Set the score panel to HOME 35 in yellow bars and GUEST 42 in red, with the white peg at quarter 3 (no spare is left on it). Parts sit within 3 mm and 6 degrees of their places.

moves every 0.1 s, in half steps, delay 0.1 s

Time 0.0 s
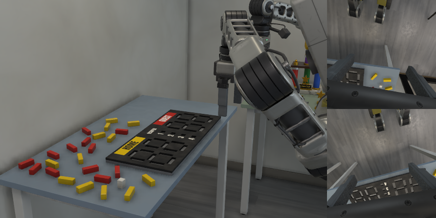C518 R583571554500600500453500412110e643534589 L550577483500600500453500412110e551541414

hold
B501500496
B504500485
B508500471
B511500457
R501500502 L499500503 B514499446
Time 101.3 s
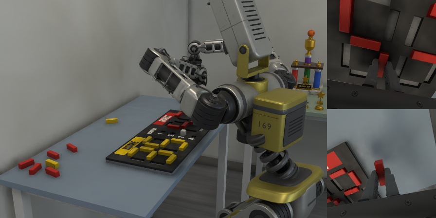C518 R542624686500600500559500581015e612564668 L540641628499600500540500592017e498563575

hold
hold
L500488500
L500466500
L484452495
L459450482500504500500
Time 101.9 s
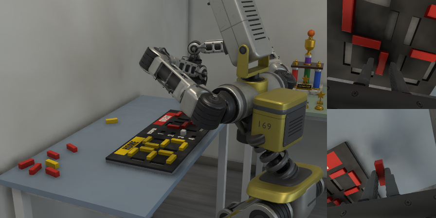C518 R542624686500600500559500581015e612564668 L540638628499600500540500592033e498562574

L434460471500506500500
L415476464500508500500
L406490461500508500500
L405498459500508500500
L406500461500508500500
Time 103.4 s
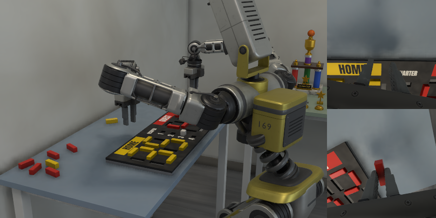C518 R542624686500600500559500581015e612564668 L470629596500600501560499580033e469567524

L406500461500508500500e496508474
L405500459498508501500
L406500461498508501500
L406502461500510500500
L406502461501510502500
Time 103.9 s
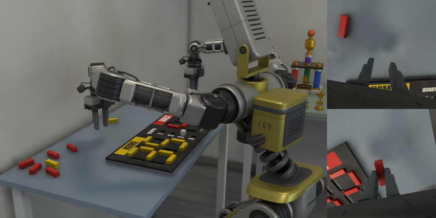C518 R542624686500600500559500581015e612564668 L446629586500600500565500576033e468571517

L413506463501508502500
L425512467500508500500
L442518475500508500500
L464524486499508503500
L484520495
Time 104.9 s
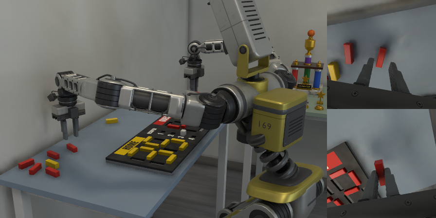C518 R542624686500600500559500581015e612564668 L419634574500600500573500568033e467576520

L501538497
L501540496500502500500
L499532498
L500526500
L500516500
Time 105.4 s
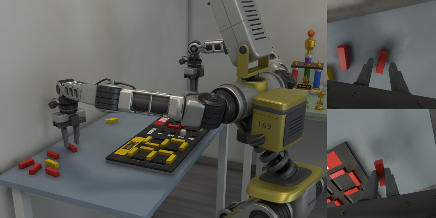C518 R542624686500600500559500581015e612564668 L419642574500600500574500568033e466580519

L502508499
hold
hold
hold
L500498500502500499467
hold
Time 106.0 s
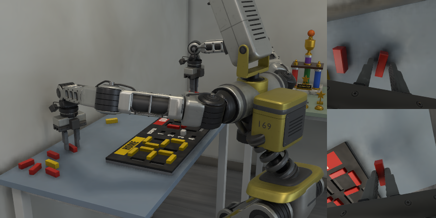C518 R542624686500600500559500581015e612564668 L420644574500600500574500568033e466581519

L500500500500500500500
hold
L500496500
L500490500
L501470502500498500500
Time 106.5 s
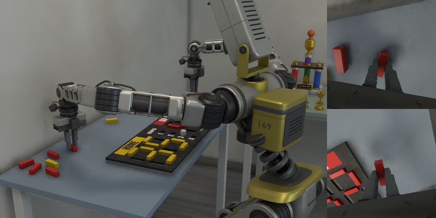C518 R542624686500600500559500581015e612564668 L420644574500600500574500568015e466581519

L506446505500496500500
L523432514500494500500e506466498
L549436529500494500500e508460498
L572452540497492499500
L582472547499490498500
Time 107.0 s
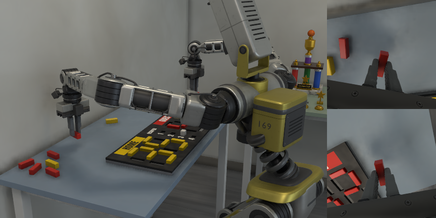C518 R542624686500600500559500581015e612564668 L425630577500600501571500570015e467574518

L587488550500492500500
L588496552500492500500
L588498552500492500500
L590500551499490498500
L590500551501490497500e509482535
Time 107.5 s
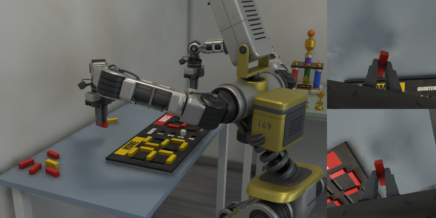C518 R542624686500600500559500581015e612564668 L449626591499600500565501576015e468569522

L588500552502492499500
L587500550500492500500
L587500550500492500500
L590500551500490500500
L590500551499490498500
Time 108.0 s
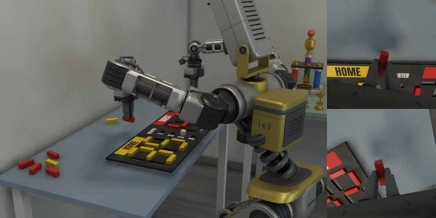C518 R542624686500600500559500581015e612564668 L473626605500600500558500581015e471565534

L588500552499492498500
L588500552502492499500e533484563
L588500552502492499500
L587500550500492500500
L587502550500490500500
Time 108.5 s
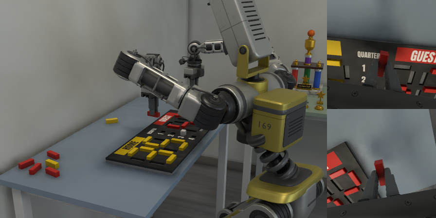C518 R542624686500600500559500581015e612564668 L495626618500600500552500586015e479561551

L588504552500490500500
L582512547500492500500
L569526539502492499500
L546532527502492499500
L524534516500494500500
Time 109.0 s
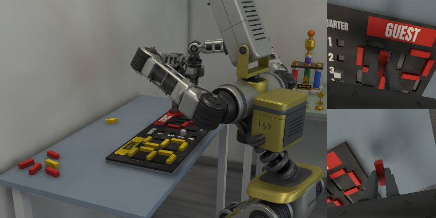C518 R542624686500600500559500581015e612564668 L520629633500600500543500590015e492562568

L508524506500496500500
L503512501
L500502500
hold
hold
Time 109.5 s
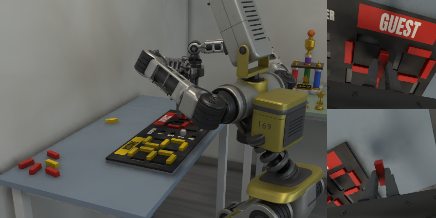C518 R542624686500600500559500581015e612564668 L524635635500600500540500591015e494565572

L499512498502500499500
L499524498
L499524498503500501500
L500518500
L500516500500500500500
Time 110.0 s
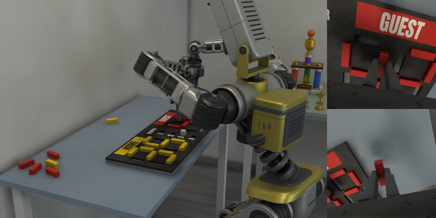C518 R542624686500600500559500581015e612564668 L523638635500600501540499591015e493566572

L500514500
hold
L500502500
hold
hold
L500500500500500500518
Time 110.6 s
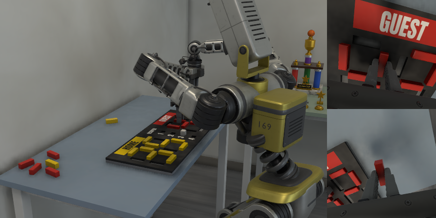C518 R542624686500600500559500581015e612564668 L523641635500600501540499591015e493567572

hold
hold
hold
L500496500
R502500493500506500500 L500474500
R505500484500512500500 L494454495
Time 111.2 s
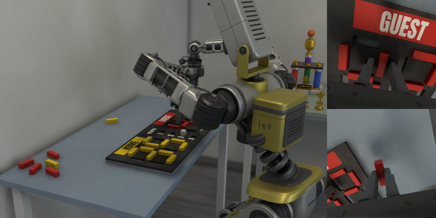C518 R542624686500600500559500581015e612564668 L523641635500600501540499591033e493567572

R508500479500518500500 L473448475
R509502474500524500500 L451454453500502500500
R509502470500526500500 L433470435500504500500
R511502467500524500500 L426486427
R511502467500524500500 L421496424498504501500e450490415
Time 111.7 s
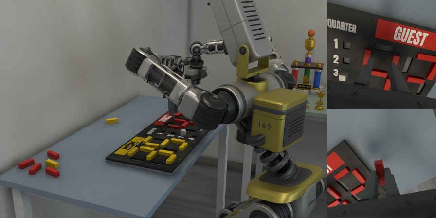C518 R544624679500600500573500569015e615563668 L514629626500600502542499591033e485561560

R509500468500526500500 L421498422498506501500
R509500470498526501500 L421500422
R511502467497524499500 L421502422499504498500
R511502467499524498500 L423500424497504499500
R511502467500524500500 L421500424498504501500
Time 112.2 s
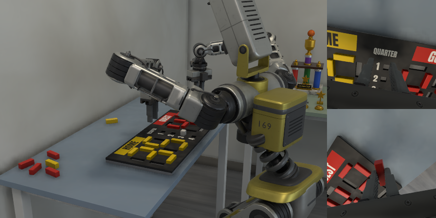C518 R547625671500600500587500550015e619561667 L492629604500600502545498589033e473561535

R511502469500526500500 L421500424499504503500
R511502469500526500500 L421500422498504501500e493516412
R509502468500524500500 L421500422500504500500e499518418
R511502467500524500500e506486494 L423500422500504500500e504524419
R511502467500524500500 L423500424498504501500e506524427
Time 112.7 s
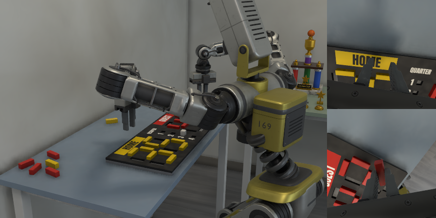C518 R550625663500600500596500530015e621560666 L473629585500600501548499587033e470567510

R511502467499524498500 L421500424498504501500e509524434
R509502470497526499500 L421500424498504501500
R509504468500526500500 L421500422498504501500
R511506469500524500500 L421500424500504500500
R511506469500524500500 L421500424501504502500
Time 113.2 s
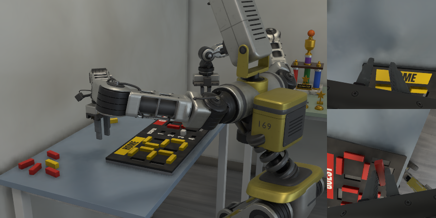C518 R553626653500600500600500503015e622557665 L449629561500600500552499585033e472574492

R509510470500526500500 L421500422499504503500
R509514470500524500500 L421500424498504501500
R508516472500524500500 L421502424498504501500e503504491
R507520477500526500500 L424502426500504500500e503500495
R507522483500526500500e495508504 L430508432500506500500e500502500
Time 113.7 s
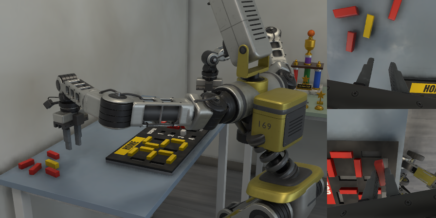C518 R556629645500600500598500480015e622555664 L428629539500600500555500583033e475579485

R505522488498524501500e497518509 L440516444
R502518493498520501500e499516509 L459522465499504503500
R499512498500514500500 L479524481
R500506500 L491516492
R500502500500502500500
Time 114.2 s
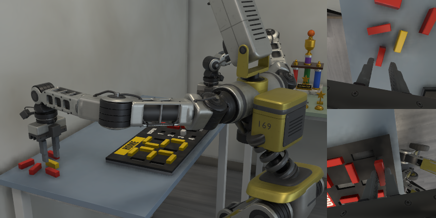C518 R557634642500600500592500461015e621558665 L415633526500600500558500581033e474580486

hold
hold
hold
R501514502 L504516501500502500500
R501526502501500502500 L506534500
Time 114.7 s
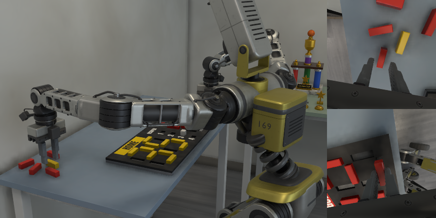C518 R557635642500600500591500460015e621558666 L414635526500600500559500581033e474580486

R500526500 L504540499
R502520499 L502534499
R502516499 L500526500
R500514500 L500516500
L501508502
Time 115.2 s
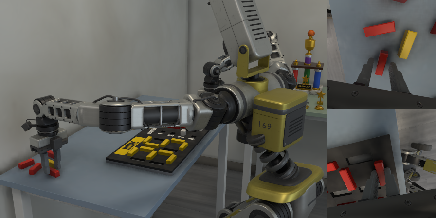C518 R557641642499600500591501460015e620560667 L415644525500600500559500581033e474582485

hold
L500500500
hold
R500502500500500500518 L500498500500500500467
hold
R500500500 L500500500
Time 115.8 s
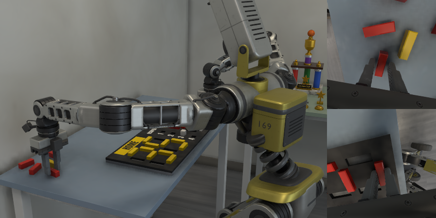C518 R557641642499600500591501459015e620561667 L415644526500600500559500581028e474582485

hold
R500496500
R500478500 L500492500
R500462500 L500482500
R503464501 L503456503
